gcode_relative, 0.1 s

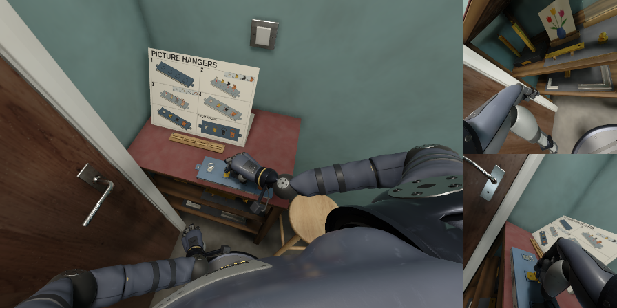R 426 -133 907, 45 34 -83, 74 38 55, 0, tips 21 44 80, 17 47 124, 6 43 74, -10 40 66, -22 39 60. L 291 45 641, 0 0 -100, -100 0 0, 96, tips 15 12 123, 21 -106 124, 4 -106 125, -13 -107 122, -28 -104 102. Base. Head -22 57. Camera 115 -26 1536, 50 -20 -84, -37 -93 0

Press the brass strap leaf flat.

T1 G91 G1 X-1.3 Y-1.9 Z12.0
